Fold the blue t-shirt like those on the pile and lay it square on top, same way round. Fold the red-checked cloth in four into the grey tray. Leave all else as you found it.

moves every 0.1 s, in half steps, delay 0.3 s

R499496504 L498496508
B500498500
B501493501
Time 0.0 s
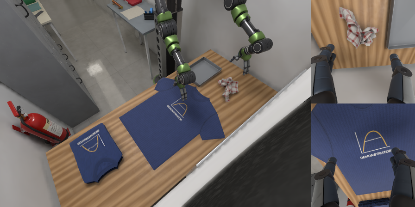C558 R524722407500600500543500410126t500425646i512574647m488574647e506637469 L635706446500600500457500590126t500575645i512426647m488426647e614619506

B501487503
B502480505
B502473505
B503466506
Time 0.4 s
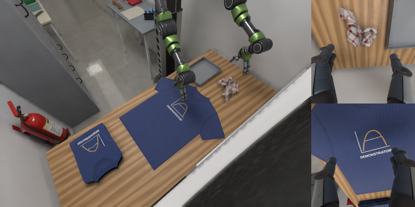C558 R523722406500600500543500410126t500425646i512574647m488574647e505637468 L634706445500600500457500590126t500575645i512426647m488426647e613618505

B503460508
B504456509
B505451510
B505447511
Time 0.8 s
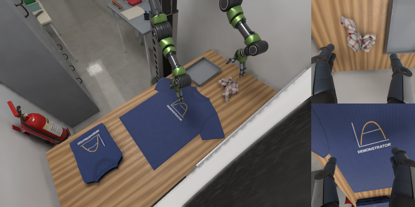C558 R515722400500600500545500411126t500425646i512574647m488574647e497636462 L625706441500600500455500589126t500575645i512426647m488426647e604618501

B505443512
B506440512
B506438512
B506436512
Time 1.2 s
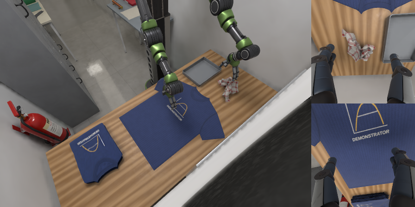C558 R502722388500600500548500412126t500425646i512574647m488574647e483636450 L611707433500600500452500588126t500575645i512426647m488426647e588618492

B506435513
B506434513
B506435513
B506436513
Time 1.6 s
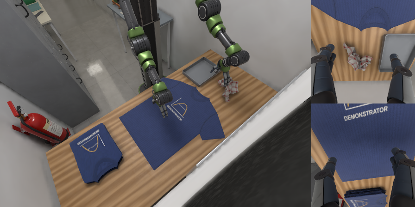C558 R485722372500600500551500414126t500425646i512574647m488574647e464636434 L592706421500600500449500586126t500575645i512426647m488426647e568618480

B506438513
B505440512
B505444511
R500496506 B505447510
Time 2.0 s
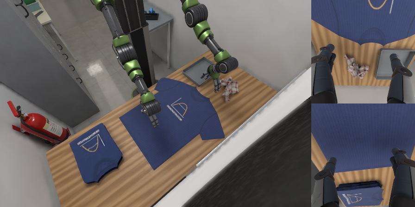C558 R469722356500600500554500416126t500425646i512574647m488574647e445636417 L574706409500600500445500584126t500575645i512426647m488426647e547618467

B505452510
B504457509
B503462508
B503467506
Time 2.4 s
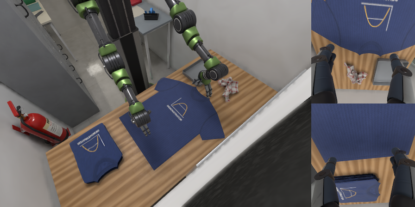C558 R455722341500600500557500418126t500425646i512574647m488574647e429636401 L558706398500600500443500582126t500575645i512426647m488426647e530618455

B503474505
B502481504
B501487503
hold
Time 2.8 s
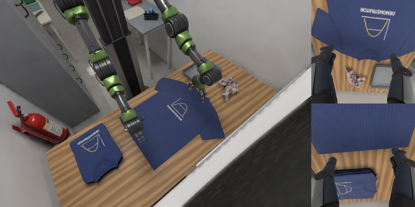C558 R447722331500600500559500419126t500425646i512574647m488574647e419637390 L549706390500600500441500581126t500575645i512426647m488426647e518618446

hold
hold
hold
hold
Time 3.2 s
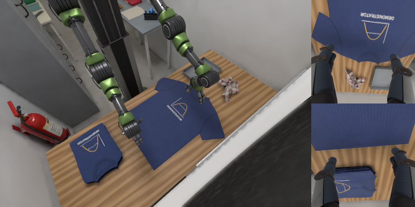C558 R444722328500600500560500420126t500425646i512574647m488574647e415637386 L546706388500600500440500580126t500575645i512426647m488426647e514618443

hold
hold
E511494
E533483
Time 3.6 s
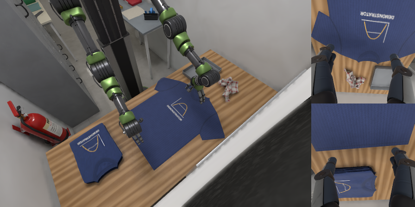C558 R445722329500600500560500420126t500425646i512574647m488574647e416637386 L547706389500600500440500580126t500575645i512426647m488426647e514618443

E553473
E556471
E539480
hold
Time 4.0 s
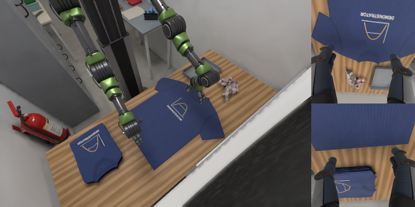C558 R444722329500600500560500420126t500425646i512574647m488574647e415637386 L546706388500600500440500580126t500575645i512426647m488426647e514618443

hold
hold
hold
hold
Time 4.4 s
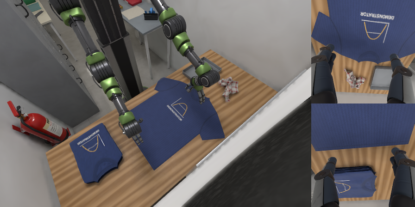C558 R445722329500600500560500420126t500425646i512574647m488574647e415637386 L546706388500600500440500580126t500575645i512426647m488426647e514618443

hold
E500497
E500481
E500459
E500443
E500447
hold
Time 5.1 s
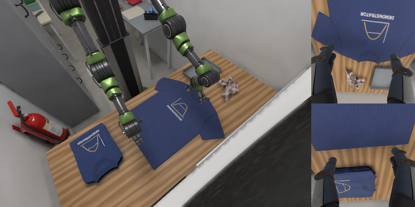C558 R445722329500600500560500420126t500425646i512574647m488574647e415637386 L546706388500600500440500580126t500575645i512426647m488426647e514618443

hold
hold
hold
hold
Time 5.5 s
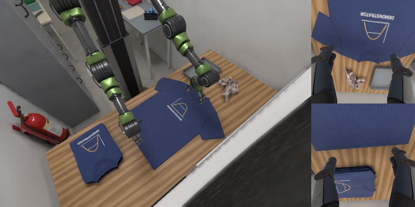C558 R445722329500600500560500420126t500425646i512574647m488574647e415637386 L546706388500600500440500580126t500575645i512426647m488426647e514618443

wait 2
R498496499494504501500t500507500i500493500m500493500 L504498508498494496500t500492500i500508500m500508500
R497496490490510503500t500512500i500488500m500488500 L511498506499490492500t500488500i500512500m500512500
R496498485488514503500t500511500i500489500m500489500 L518500506498484489500t500489500i500511500m500511500
R497498480485518504500t500510499i500490499m500490499 L522498504498482486500t500489500i500511500m500511500
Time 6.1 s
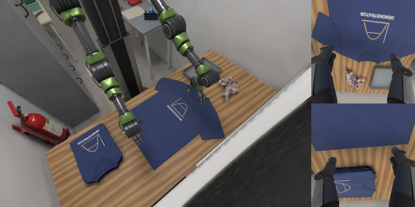C558 R445722329500600500560500420126t500425646i512573647m488573647e415637386 L546706388500600500440500580126t500575646i512426647m488426647e514618443

R498496479483520502500t500511500i500489500m500489500 L524500505499480484500t500489500i500511500m500511500
R497494478482520504500t500511500i500489500m500489500 L526500505498480483500t500489500i500511500m500511500
R495494476482522504500t500512500i500488500m500488500 L527500507498478483500t500489500i500511500m500511500
R495494476479522504500t500511500i500489500m500489500 L530500507496476482500t500489500i500511500m500511500
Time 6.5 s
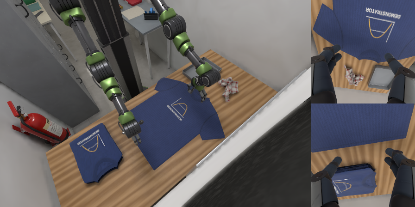C558 R444722326498600494554496416105t500438646i512560647m488560647e415637386 L549707388505600500435503576105t500562646i512440647m488440647e514619444

R496492475479524504500t500511500i500489500m500489500 L530498507496474482500t500489500i500511500m500511500
R496492475479526504500t500511500i500489500m500489500 L530498507496472482500t500489500i500511500m500511500
R495490474479528502500t500508499i500494499m500494499 L531498508496470482500t500496500i500503500m500503500
R495490474479530502500t500502500i500498500m500498500 L531498508497470480500t500486497i500511498m500511498
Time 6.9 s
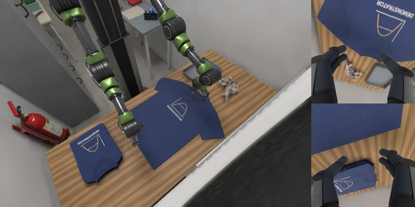C558 R444722321494598483542487410073t500454646i512544647m488544647e415637387 L555708388516599500425512566073t500546646i512455647m488455647e514622445

R493490475479532502500t500507499i500494499m500494499 L531496508497468480500t500496499i500503499m500503499
R495488474478532503500t500517496i500487498m500487498 L533496509496468482500t500485497i500512498m500512498
R492486474477534501500t500504500i500497500m500497500 L532496511496466482500t500504501i500498501m500498501
R493486475477534501500t500495501i500503501m500503501 L533496512494464481500
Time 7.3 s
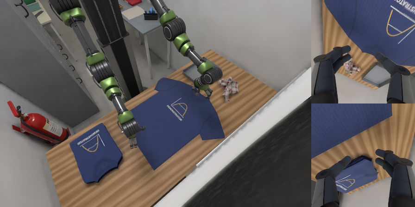C558 R443721316489596473528477407058t500462645i512537646m488537646e414638388 L561708389526597502417521552051t500534645i512466646m488466646e514624447

R492486477477536501500i500506501m500506501 L532494514494464481500i500495501m500495501
R492484477478538499500 L530494513493462482500
R493484480478538499500 L530492513493462482500
R492484481478540499500t500499500 L529492514492460484500
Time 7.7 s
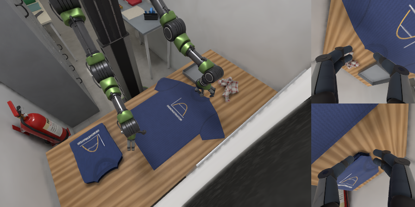C558 R442719311482592464510466407048t500467645i512533646m488533646e414639388 L567707390535593506411531534051t500534645i512466647m488466647e515626449

R490484483480540497500 L528494516492458484500
R492482484480542497500 L527494517494458485500
R492482487481542496500 L525492516492458484500
R492482487482542494500 L524492518491456486500
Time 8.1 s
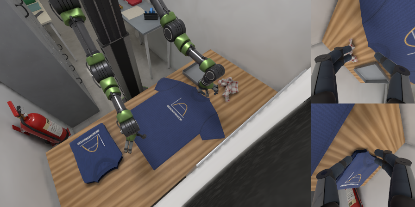C558 R441717307473587458490455412053t500464645i512535646m488535646e414640389 L573707391542590511410541513054t500536645i512465647m488465647e515628451

R494482488480544493500 L522492517490456487500
R493484490482544491500 L520494517491456488500
R495484494482544491500 L518494516490456490500
R496484495484544491500 L517494518488454489500
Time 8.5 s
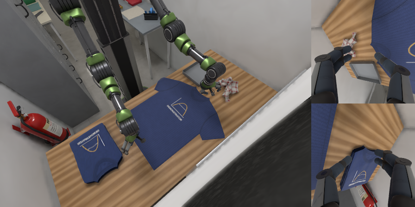C558 R440714304465583457468446422054t500464645i512535646m488535646e413641389 L577706394546587518413548489054t500536645i512465647m488465647e515630453

R497484498484546491500 L517494518487454490500
R497484498486546489500 L514492518487454490500
R500486500487546488500 L512494517488454493500
R502488501488546486500 L509494514488454493500
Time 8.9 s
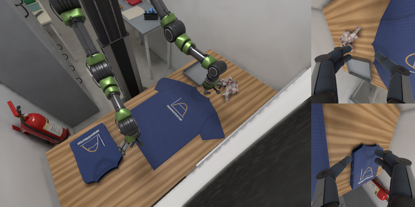C558 R439712302458581459448441438054t500464645i512535646m488535646e412642390 L581705396546585525422552465054t500536645i512465647m488465647e516632455

R503488502488546486500 L508494513486454495500
R503488502489546484500 L508494513486454495500
R505488504489544484500 L506496512485456496500
R509488504490544483500 L506496509485456496500
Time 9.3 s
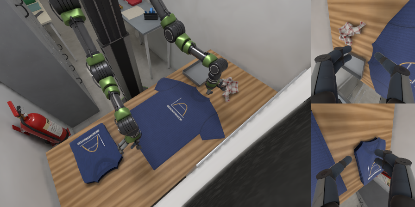C558 R439710302453581464430442459054t500464645i512535646m488535646e412642390 L583704398542586531437552442054t500536645i512465647m488465647e516634458

R511488506492544481500 L504496508484456498500
R512490507492544481500 L502494507482456497500
R512490507493542480500 L501494506483458500500
R515490506494542481500 L501496506483458500500
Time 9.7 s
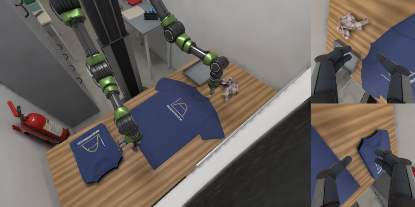C558 R440708302452583472417447482054t500464645i512535646m488535646e411643391 L584704400535587534455547424054t500536645i512465647m488465647e516636460

R518490506496542479500 L502496504482460501500
R518490506496540479500 L502496501482460501500
R521490506496538479500 L500494500482460501500
R520490507497538478500 L498494499483462502500
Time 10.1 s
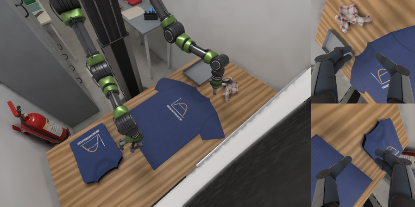C558 R443707303456588480410456505054t500464645i512535646m488535646e411644392 L584704400527590533475539412054t500536645i512465647m488465647e516638462

R521488506497536478500 L498494499482464504500
R522488504498536479500 L498494496482464504500
R524488505498534479500 L499492494482466504500
R525488503499532477500 L499492494482466504500
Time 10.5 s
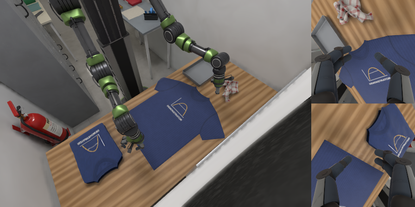C558 R447706304463592487409467526054t500464645i512535646m488535646e411644392 L585703400519594529495530405054t500536645i512465647m488465647e515640464

R525488503499532477500 L499492494481468506500
R525488503501530478500 L499492494481470506500
R525488503501528478500 L500492493482472504500
R523486502501526478500 L500490493482474504500
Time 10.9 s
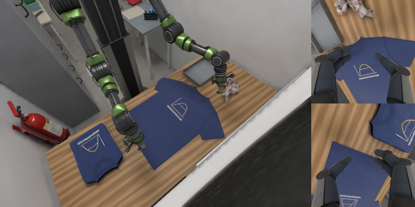C558 R451704304473596493413479544054t500464645i512535646m488535646e410645393 L584702398512597522514520403054t500536645i512465647m488465647e515641466

R523486502500526480500 L500490493484474505500
R522488501502524481500 L500490493484476505500
R522488501502522481500 L500490493484478505500
R522488501502520481500 L500490493485478504500
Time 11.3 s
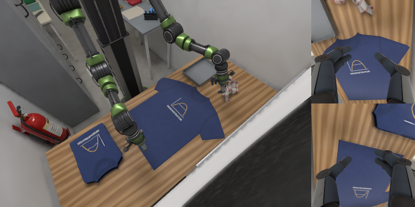C558 R455702304484599497419489557054t500464645i512535646m488535646e410645393 L585701397506599513529511405054t500536645i512465647m488465647e515643468

R519486502500520483500 L500490493486480505500
R516488502501518486500 L500490493486482505500
R512490501
R506494502502506494500
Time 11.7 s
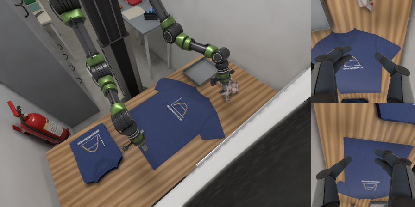C558 R459701304494600499426496567054t500464645i512535646m488535646e409646394 L585700395502600505541504409054t500536645i512465647m488465647e514644470

hold
hold
hold
hold
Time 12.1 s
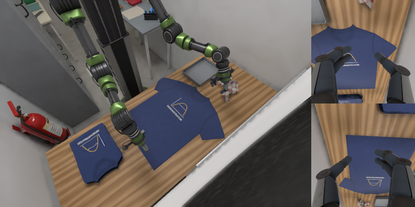C558 R462699304500600500431500572054t500464645i512535646m488535646e409646394 L585699394500600500547500412054t500536645i512465647m488465647e514645470

hold
R498498503 L496496505
R496496505
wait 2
L498498503
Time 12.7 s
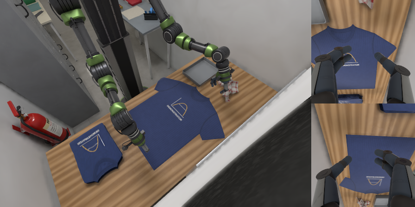C558 R462699304500600501431500572054t500464645i512535646m488535646e409646394 L585699394500600500547500412054t500536645i512465647m488465647e514645470

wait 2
R500500503 L499500502
R500508503e502506497 L499508502e504504495
R499520502e502520497 L499520502e504518495
R498534503e502534497 L498534503e504532495
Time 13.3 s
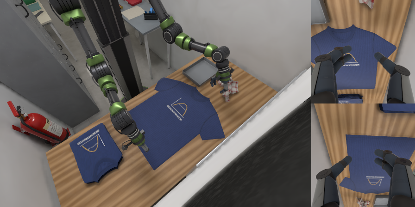C558 R461699304500600501431500572054t500464645i512535646m488535646e409646394 L585699394500600500547500412054t500536645i512465647m488465647e514645471

R499548502e502544497 L498546503e504542495
R499558502e502548497 L499558502e504548495
R499564502e502552497 L499564502e504550495
R499562502e502552497 L499564502e504552495
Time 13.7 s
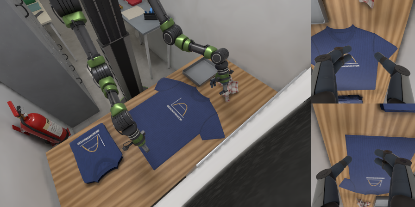C558 R461703304500600501431500572054t500464645i512535646m488535646e409649394 L585703394500600500547500412054t500536645i512465647m488465647e514648471

R498558503e502554497 L499558502e504552495
R498556503e502554497 L498556503e504552495
R498554503e502552497 L498554503e504552495
R499552502e502552497 L498552503e504550495
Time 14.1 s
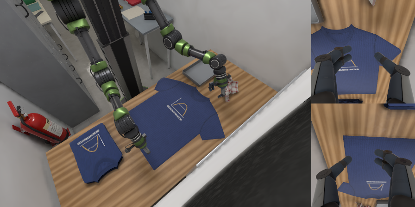C558 R461714304500600501431500572054t500464645i512535646m488535646e409658394 L585714394500600500547500412054t500536645i512465647m488465647e514657471

R499552502e504552495 L499552502e504550495
R499554502e504552495 L499552502e504552495
R499554502e502552497 L499554502e504552495
R499554502e502552497 L499554502e504552495
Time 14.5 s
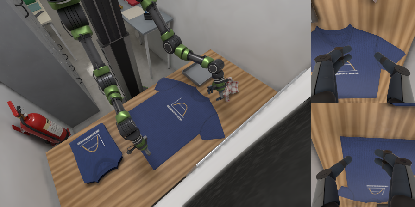C558 R461723305500600501431500572054t500464645i512535646m488535646e409667394 L585723394500600500547500411054t500536645i512465647m488465647e514666471

R499556502e502552497 L499556502e504552495
R499554502e502552497 L499554502e504552495
R499556502e502552497 L498554503e502552497
R499552502e502552497 L498552503e502552497
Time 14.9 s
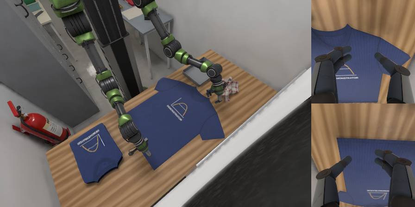C558 R461732304500600501431500572054t500464645i512535646m488535646e409676394 L585732394500600500547500412054t500536645i512465647m488465647e514675471

R499552502e502552497 L498552503e502552497
R499548502e502552497 L499550502e504552495
R499544502e502554497 L499544502e504552495
R499532502e502544497 L499532502e504542495
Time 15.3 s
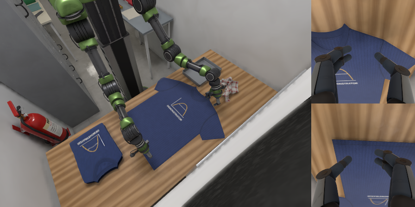C558 R461741304500600501431500572054t500464645i512535646m488535646e409685394 L585741394500600500547500411054t500536645i512465647m488465647e514684471

R499520502 L499518502
hold
hold
R498500503
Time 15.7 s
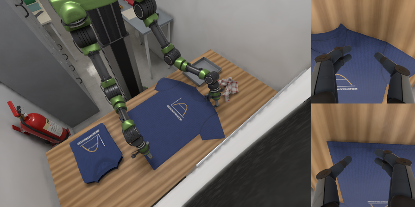C558 R461748304500600501431500572054t500464645i512535646m488535646e409695394 L585748394500600500547500412054t500536645i512465647m488465647e514693471

hold
hold
hold
E500504
E500520
